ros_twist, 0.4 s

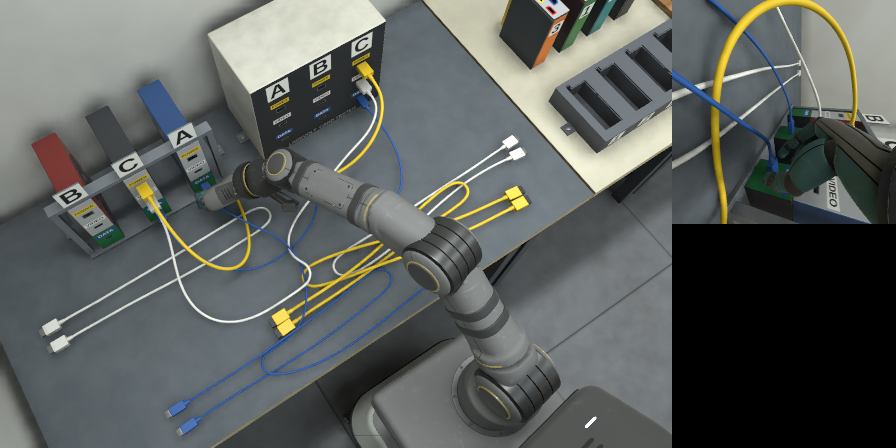R 644 240 50, 66 7 -75, -4 100 6, 14, tips 13 20 104, 13 58 105, 6 36 61. Base. Camera 85 317 1127, 32 -21 -92, -55 -84 0

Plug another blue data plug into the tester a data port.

twist: {linear: {x: -0.075, y: 0.000, z: 0.119}, angular: {x: 0.00, y: 0.00, z: 0.00}}
gripper: {position: 0.014}
thumb: {thumb_x: 0.000, thumb_y: 0.000, thumb_z: 0.000}
index: {index_x: 0.000, index_y: 0.000, index_z: 0.000}
middle: {middle_x: 0.000, middle_y: 0.000, middle_z: 0.000}
cmd_vel: {linear: {x: 0.000, y: 0.000}, angular: {z: 0.000}}
